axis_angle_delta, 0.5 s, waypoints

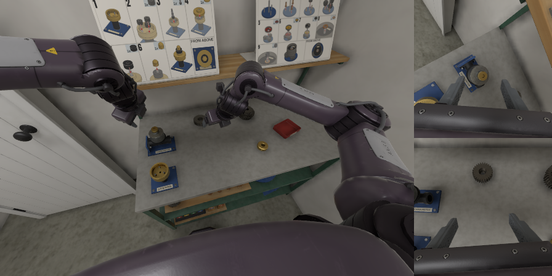R 548 -142 1070, 52 9 -85, 17 -98 0, 92. L 576 160 1132, 48 11 -87, 77 -53 36, 65. Base. Head -12 51. Camera 131 -17 1496, 61 -13 -78, -21 -98 0

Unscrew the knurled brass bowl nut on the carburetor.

right position: 0.0 0.0 0.0
left position: 1.6 -2.0 -4.6; rotation: 0.27 -0.09 -0.96 33.3
base: 0.0 0.0 0.0
